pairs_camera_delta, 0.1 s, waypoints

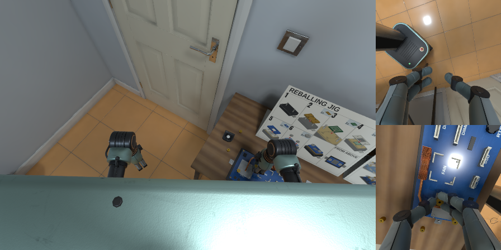R 318 186 806, 0 44 90, -26 87 -43, 4, tips 0 -12 145, 12 7 146, -12 11 147. L -224 164 798, -3 46 89, -62 -70 35, 24, tips 0 21 145, 12 -20 147, -12 -20 146. Base. Camera 872, 0 -44 -90

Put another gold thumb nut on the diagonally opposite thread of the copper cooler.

R: position x=+0 y=+1 z=+3 rotation rx=+0.2 ry=+0.1 rz=+0.2 grip=-4 thumb thumb_x=+0 thumb_y=+7 thumb_z=-3 index index_x=+0 index_y=-4 index_z=-1 middle middle_x=+0 middle_y=-6 middle_z=-2 | L: position x=+0 y=+0 z=+0 grip=+1 thumb thumb_x=+0 thumb_y=+0 thumb_z=+0 index index_x=+0 index_y=+0 index_z=+0 middle middle_x=+0 middle_y=+0 middle_z=+0 | base forward=+0 left=+0 turn_left=+0.0
